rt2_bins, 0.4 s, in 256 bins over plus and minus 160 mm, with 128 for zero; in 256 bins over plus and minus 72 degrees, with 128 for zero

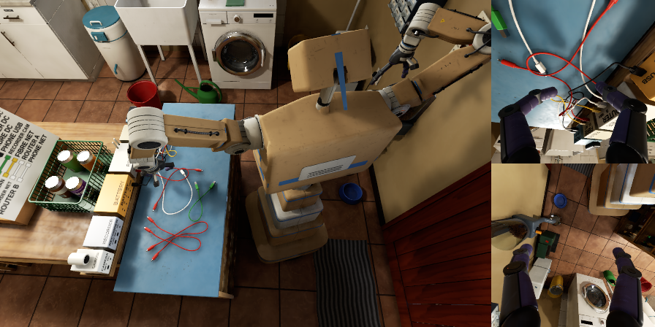R 227 -439 266, 0 0 -100, 0 100 0, 126, tips 0 -74 146, 0 74 147. L 129 613 97, 28 3 -96, -10 100 0, 59, tips 0 44 145, 0 -31 132. Base. Camera -453 344 1077, 47 -9 -88, -24 -97 -3

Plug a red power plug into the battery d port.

0 128 128 128 128 128 128 0 128 128 128 128 128 128 136 102 120 128 128 72 186 128 117 118 128 134 128 128 128 128
